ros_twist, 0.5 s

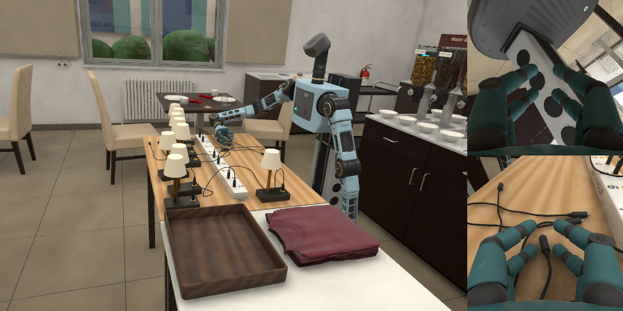R 425 -276 830, -18 92 -35, 98 19 1, 19, tips 18 -18 131, 19 18 131, -19 18 131, -19 -18 131. L -26 223 473, -10 -77 -63, 66 -53 53, 17, tips 19 17 131, 19 -17 131, -19 -16 131, -19 17 131. Base. Camera 966 1540 1465, -29 -89 -36, -96 28 7

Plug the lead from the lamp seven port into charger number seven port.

right_twist: {linear: {x: -0.002, y: 0.003, z: 0.003}, angular: {x: -0.20, y: -0.05, z: 0.22}}
right_gripper: {position: 0.019}
right_thumb: {thumb_x: 0.000, thumb_y: 0.000, thumb_z: 0.000}
right_index: {index_x: 0.000, index_y: 0.000, index_z: 0.000}
right_middle: {middle_x: 0.000, middle_y: 0.000, middle_z: 0.000}
right_ring: {ring_x: 0.000, ring_y: 0.000, ring_z: 0.000}
left_twist: {linear: {x: 0.000, y: 0.000, z: 0.000}, angular: {x: 0.00, y: 0.00, z: 0.00}}
left_gripper: {position: 0.018}
left_thumb: {thumb_x: 0.000, thumb_y: 0.000, thumb_z: 0.000}
left_index: {index_x: 0.000, index_y: 0.000, index_z: 0.000}
left_middle: {middle_x: 0.000, middle_y: 0.000, middle_z: 0.000}
left_ring: {ring_x: 0.000, ring_y: 0.000, ring_z: 0.000}
cmd_vel: {linear: {x: 0.000, y: 0.000}, angular: {z: 0.000}}
